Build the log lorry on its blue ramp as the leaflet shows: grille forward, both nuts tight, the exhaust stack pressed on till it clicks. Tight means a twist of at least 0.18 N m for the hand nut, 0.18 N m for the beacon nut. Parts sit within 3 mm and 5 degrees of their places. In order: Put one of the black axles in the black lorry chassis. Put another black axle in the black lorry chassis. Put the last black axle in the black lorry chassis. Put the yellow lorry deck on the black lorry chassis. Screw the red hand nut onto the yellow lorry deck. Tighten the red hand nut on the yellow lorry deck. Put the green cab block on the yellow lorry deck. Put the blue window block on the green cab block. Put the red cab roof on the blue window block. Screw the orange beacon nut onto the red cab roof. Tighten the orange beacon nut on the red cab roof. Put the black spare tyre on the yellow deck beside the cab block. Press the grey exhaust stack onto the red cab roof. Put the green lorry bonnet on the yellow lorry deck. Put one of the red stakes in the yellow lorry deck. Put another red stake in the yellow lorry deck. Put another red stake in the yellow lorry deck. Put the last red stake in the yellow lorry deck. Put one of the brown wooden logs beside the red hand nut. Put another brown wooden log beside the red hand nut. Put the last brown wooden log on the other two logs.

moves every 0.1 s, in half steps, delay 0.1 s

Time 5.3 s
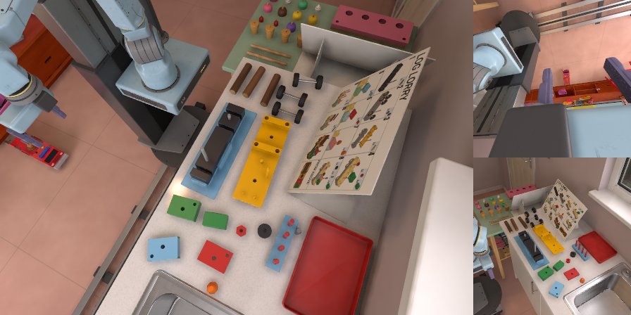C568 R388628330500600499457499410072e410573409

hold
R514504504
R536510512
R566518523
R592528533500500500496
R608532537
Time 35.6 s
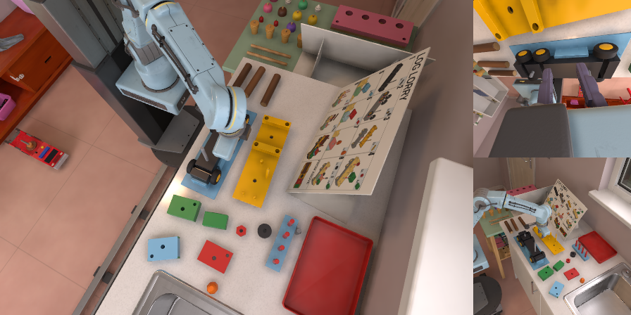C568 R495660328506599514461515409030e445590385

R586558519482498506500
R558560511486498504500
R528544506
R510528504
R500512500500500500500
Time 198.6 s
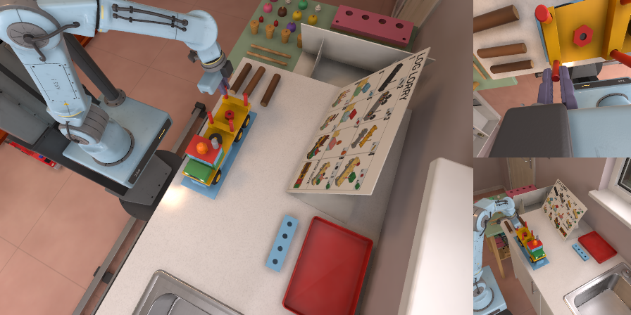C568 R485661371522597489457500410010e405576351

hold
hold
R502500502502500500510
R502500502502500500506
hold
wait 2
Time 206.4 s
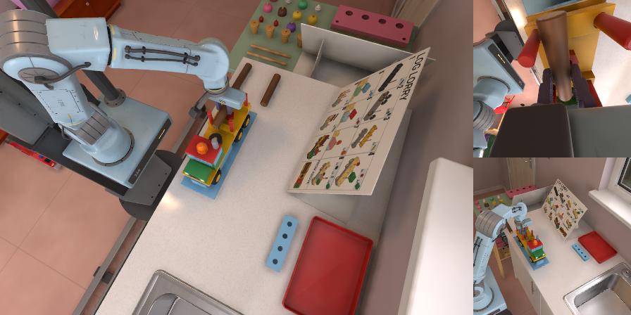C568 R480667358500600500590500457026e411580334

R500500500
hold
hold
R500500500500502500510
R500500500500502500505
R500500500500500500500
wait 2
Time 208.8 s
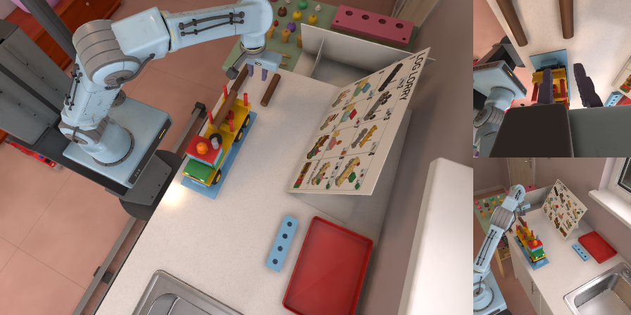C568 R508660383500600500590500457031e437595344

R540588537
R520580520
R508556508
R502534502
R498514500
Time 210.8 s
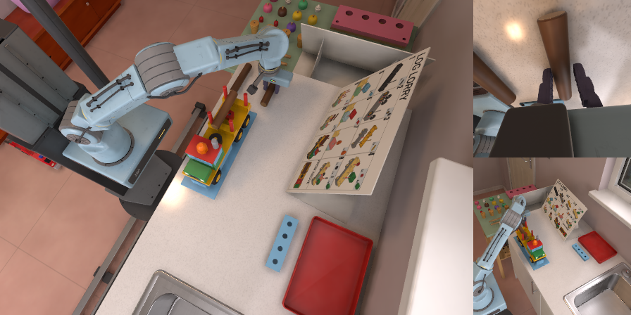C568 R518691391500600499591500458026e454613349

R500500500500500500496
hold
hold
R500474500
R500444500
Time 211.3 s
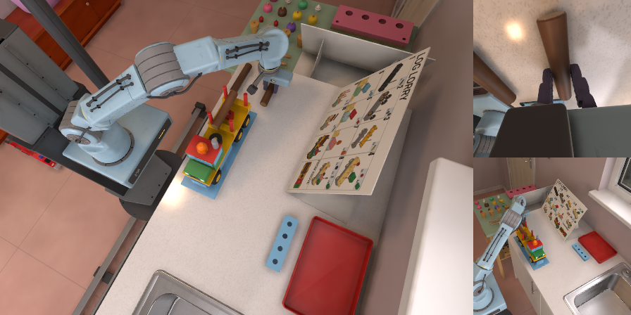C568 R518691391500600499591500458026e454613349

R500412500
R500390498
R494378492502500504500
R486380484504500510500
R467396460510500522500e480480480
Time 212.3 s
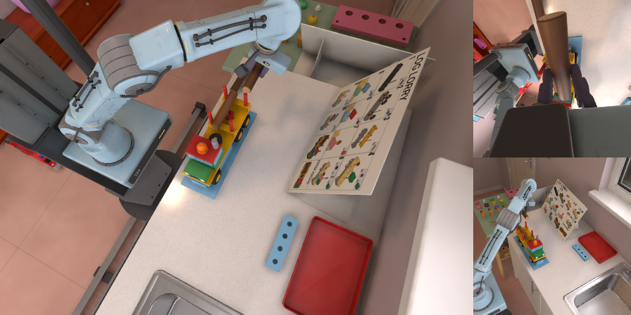C568 R502647373467593516584537461026e442600339

R431516421523500546500
R453528445514500532500
R476532472506500518500
R490528490
R498516498
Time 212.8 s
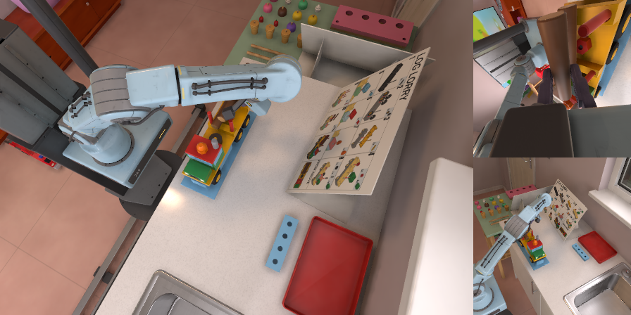C568 R487651355437572531565570469026e440602325

hold
hold
hold
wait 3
R500520500502500500500
R502542498
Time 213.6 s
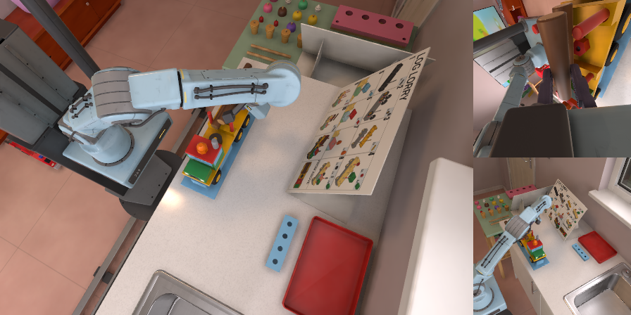C568 R487653355437571531564570469026e440603325

R502548498
R502540500
R500530500
R500520500
R500508500
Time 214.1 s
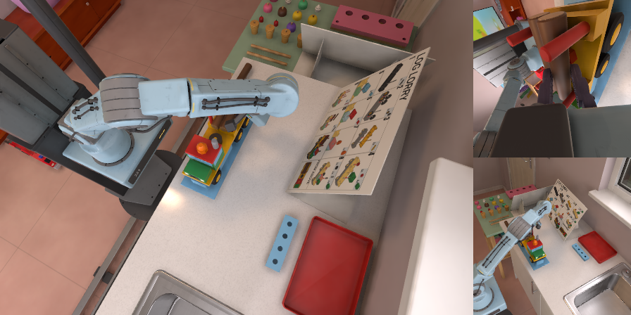C568 R487664355437571531564571470026e442606323

hold
hold
R500500500
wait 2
R500500500500500500510
R500500500500500500505
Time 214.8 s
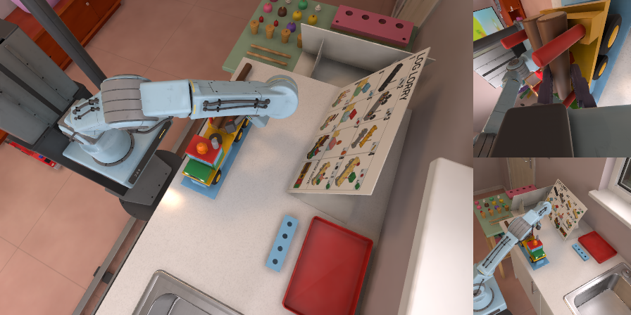C568 R487665355437571531564570470026e443606323

hold
hold
hold
R498498500
hold
hold
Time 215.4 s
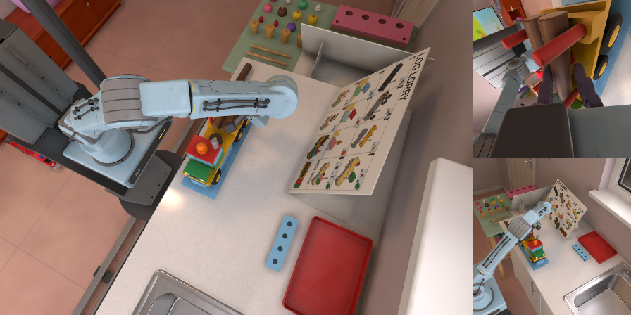C568 R487664355437571531564570469031e442606323

hold
R510480496
R518456492
R514424494
R504404504498500498500
R500418538492500486500
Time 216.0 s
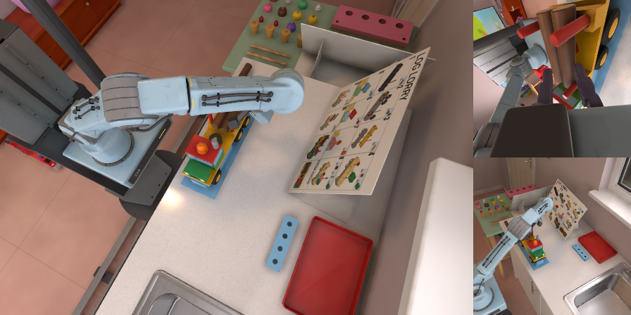C568 R490655353437571531564570469031e442605324

R501452568488500476500
R501492580486500472500
R503526574486502472500
R505542574486502470500
R503548586484502466500e480476538
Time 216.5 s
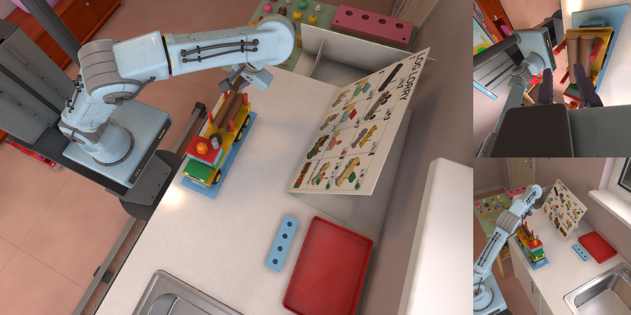C568 R490646369453585523577552463031e436595335

R503554596482502462500
R505558600481502460500
R505562598479504460504
R503576588482504464500
R503588570486502472500
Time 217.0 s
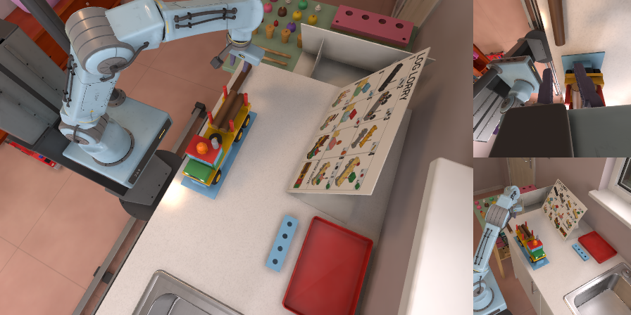C568 R491661395485599507588516455034e432590349

R503586544492500482500
R502576522496500490500
R500552506
R500530502
R500512500
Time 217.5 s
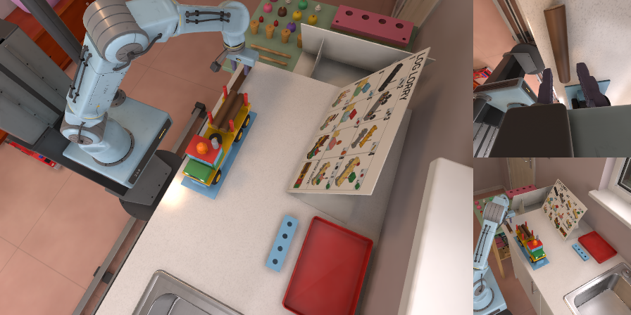C568 R492681406500600500589500454035e436594358

hold
hold
R498500500
hold
R500500500
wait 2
R500512500
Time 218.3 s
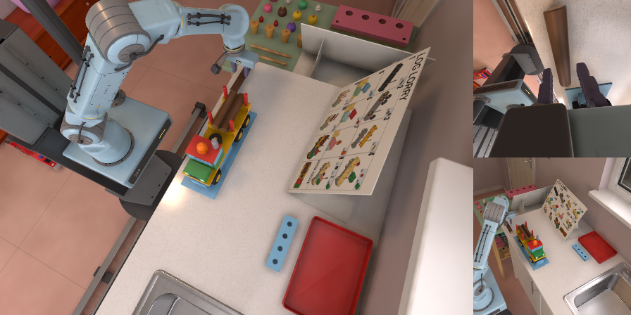C568 R492683406501600500589500454035e437594358

R502526500
R502534500
R500534500
R502526498
R504514498
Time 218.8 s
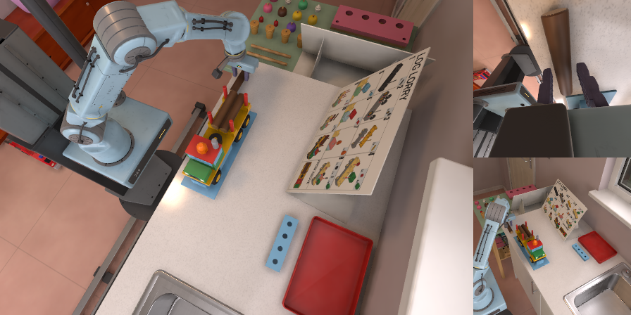C568 R492689406500600500589500454035e439597359

R504506498
hold
R500500500
R500500500500500500489
R500500500
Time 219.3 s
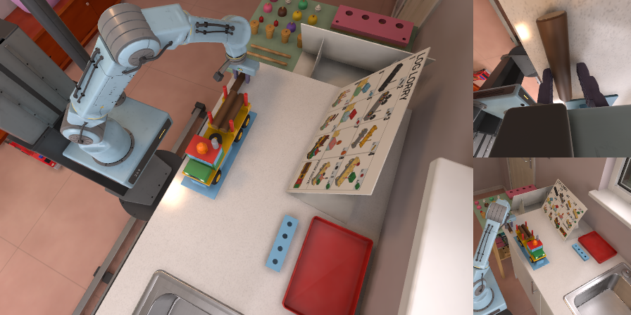C568 R492691406500600500589500454035e440598359

hold
hold
R500500500500500500496
hold
hold
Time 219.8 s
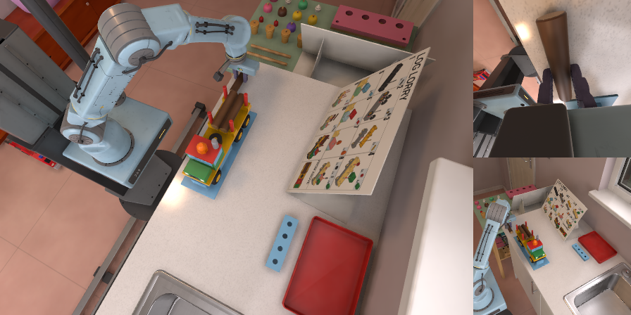C568 R492691406500600500589500454026e440598359

R500474500
R500444500
R498410498
R500386494
R496380476
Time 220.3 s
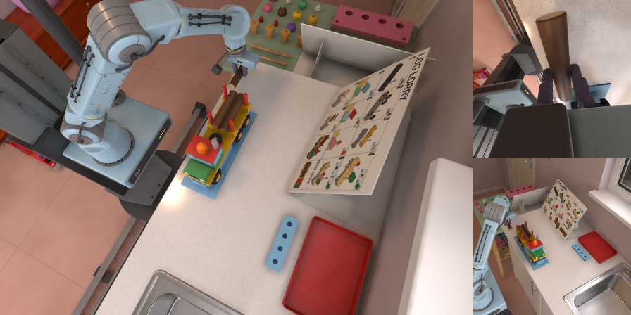C568 R492680405501600500589499454026e436593358

R491384454
R487404426500498500500
R483424404
R479448388500498502500
R478464382
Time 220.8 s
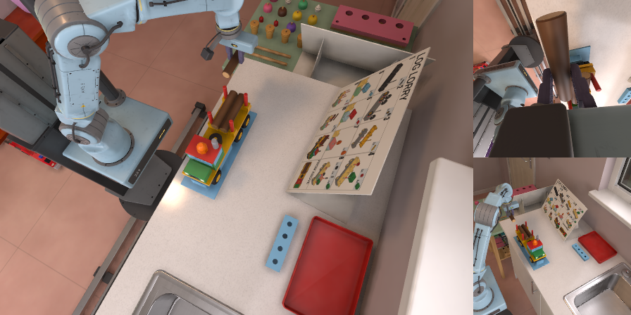C568 R490651390501600500589499455026e419582351

R478474378500498500500e445478461
R478486380500498500500
R483520410
R489552448
R496550476
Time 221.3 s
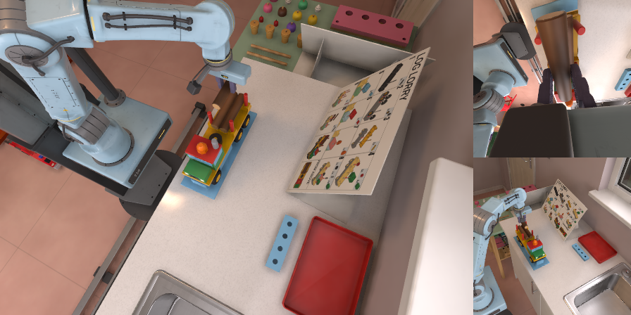C568 R484647359501600501590500456026e406577341

R498530492
R500512500
hold
hold
R500500500
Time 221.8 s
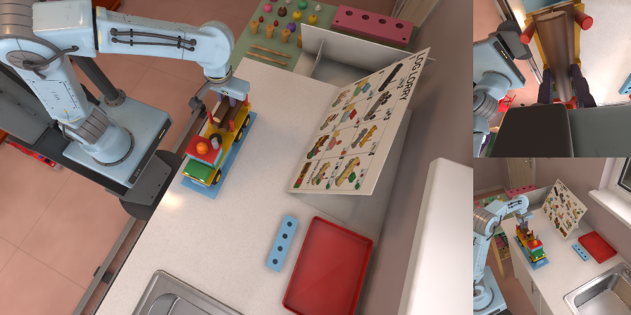C568 R483655356500600500590500456026e408578340

R500500500500498500500
hold
hold
R502512500
R502522500
R500524498
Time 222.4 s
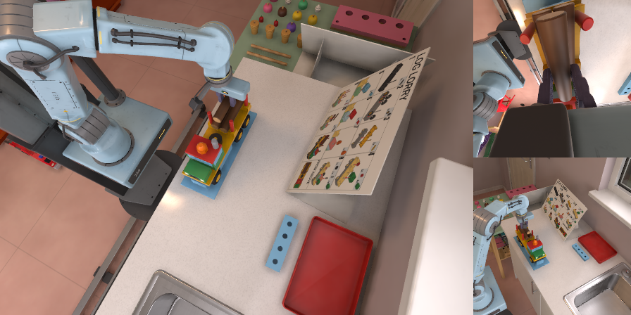C568 R484656356500600500590500457026e408578340

R500520500
R500518500
R500516500
hold
R500502500
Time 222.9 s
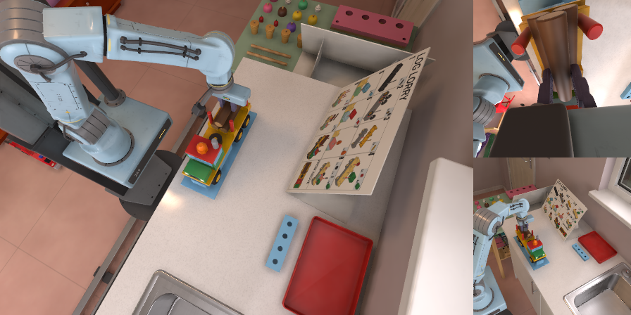C568 R484662356500600500590500457026e410579339

hold
hold
hold
R500500500500500500510
R500500500500500500505
hold
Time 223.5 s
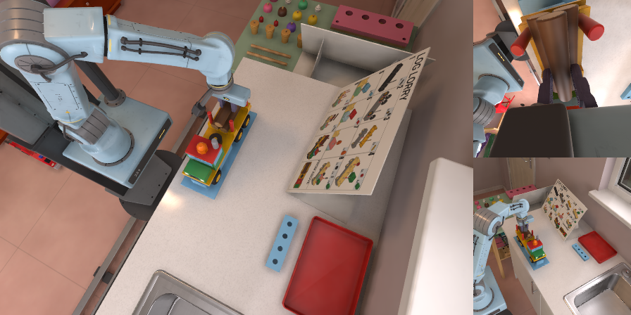C568 R484662356500600500590500457030e410579339

hold
hold
R498500500
hold
R498500502
hold
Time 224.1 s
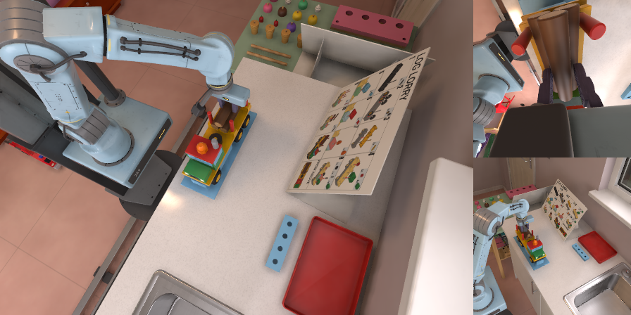C568 R483662356500600500590500457031e410579339

hold
hold
R498482500
R494460500500500500512
R480434498
R466416498500500500522
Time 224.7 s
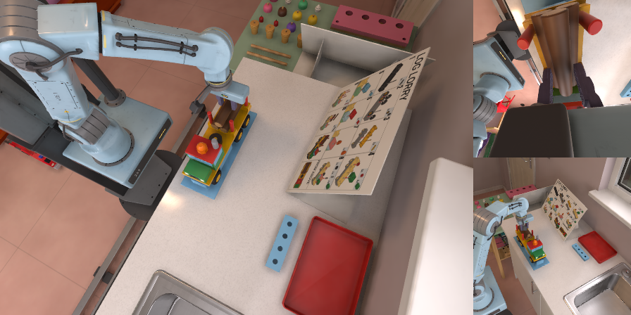C568 R483658356500600500590500457031e408578340

R458408499
R460410499500500500507
R466424498
R474444500
R486476500
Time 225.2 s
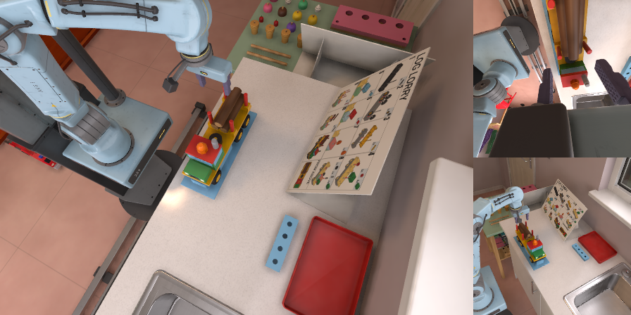C568 R473634356501600500590499457060e392572347

R496500498
hold
hold
hold
hold
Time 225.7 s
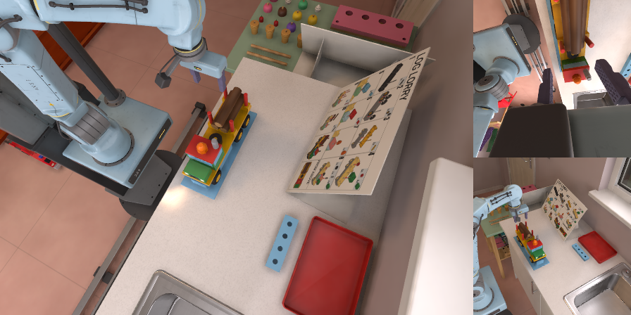C568 R471632356501600500590499457060e390572348

hold
hold
hold
hold
hold
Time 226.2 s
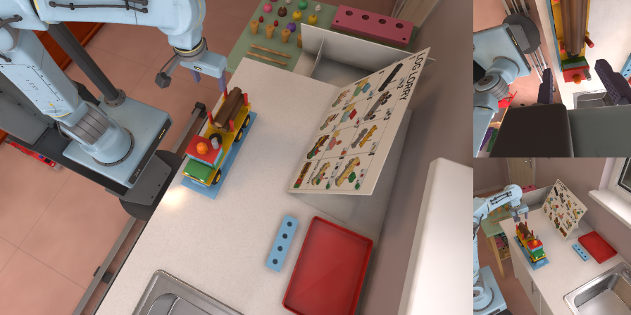C568 R471632356501600500590499457060e390572348

hold
hold
hold
hold
hold
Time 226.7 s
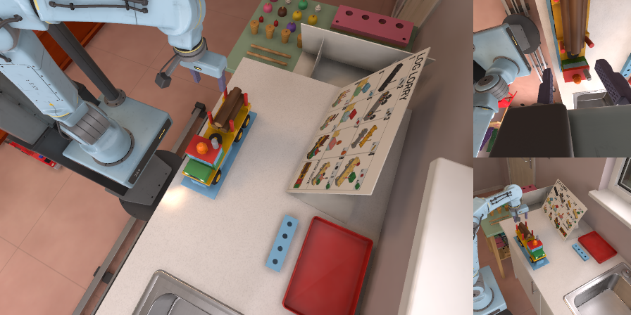C568 R471632356501600500590499457060e390572348

done
